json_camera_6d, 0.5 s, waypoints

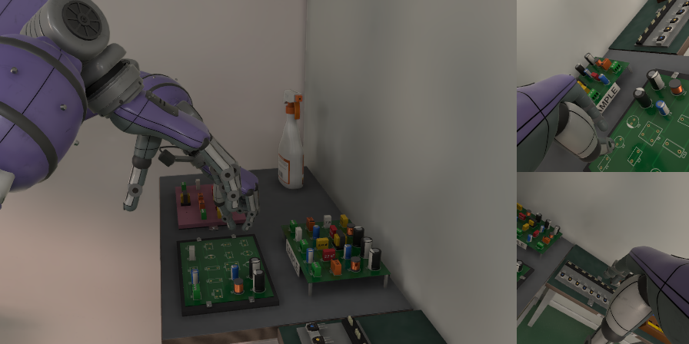R -94 32 632, 1 93 37, 99 -6 14, 96, tips 15 -12 123, 21 106 124, 4 106 125, -13 107 122. L -38 102 1019, 5 92 38, -96 -5 26, 3, tips 15 -34 124, 16 -60 125, 6 -43 74, -10 -40 66. Base. Camera 546, -1 -93 -37
{"right": {"position": [-0.094, 0.032, 0.632], "rotation": [-0.150, -0.362, 0.920, 0.989, -0.062, 0.136], "gripper": 0.096, "thumb": [0.015, -0.012, 0.123], "index": [0.021, 0.106, 0.124], "middle": [0.004, 0.106, 0.125], "ring": [-0.013, 0.107, 0.122]}, "left": {"position": [-0.038, 0.102, 1.019], "rotation": [-0.262, 0.383, -0.886, -0.964, -0.054, 0.261], "gripper": 0.003, "thumb": [0.015, -0.034, 0.124], "index": [0.016, -0.060, 0.125], "middle": [0.006, -0.043, 0.074], "ring": [-0.010, -0.040, 0.066]}, "base": [0.000, 0.000, 0.000]}

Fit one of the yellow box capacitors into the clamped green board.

{"right": {"position": [-0.094, 0.032, 0.632], "rotation": [-0.149, -0.362, 0.920, 0.989, -0.062, 0.136], "gripper": 0.096, "thumb": [0.015, -0.012, 0.123], "index": [0.021, 0.106, 0.124], "middle": [0.004, 0.106, 0.125], "ring": [-0.013, 0.107, 0.122]}, "left": {"position": [-0.089, 0.053, 1.180], "rotation": [0.180, 0.359, -0.916, -0.983, 0.111, -0.149], "gripper": 0.007, "thumb": [0.015, -0.031, 0.124], "index": [0.015, -0.063, 0.125], "middle": [0.006, -0.043, 0.074], "ring": [-0.010, -0.040, 0.065]}, "base": [0.000, 0.000, 0.000]}
